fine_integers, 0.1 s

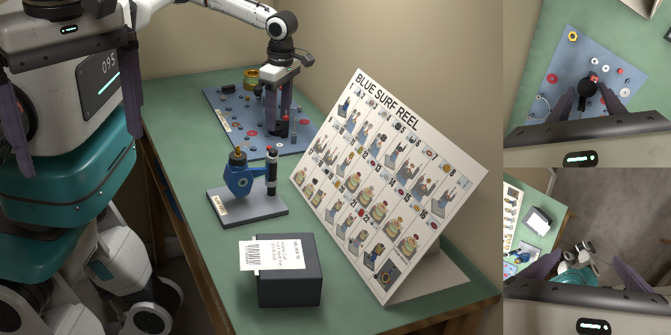R 243 -278 405, 0 0 -100, -63 -78 0, 128. L 372 468 45, 0 -1 -100, -37 -93 0, 62. Base. Camera 552 -786 757, -16 81 -56, 98 20 1
24311,-27839,40495,-29575,10510,-9,12800,37165,46783,4461,30802,-5952,71,6176,0,0,0

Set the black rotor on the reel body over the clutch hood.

24287,-27823,40465,-29576,10511,-7,12800,37164,46783,3461,30802,-5952,71,2176,-4,1,2
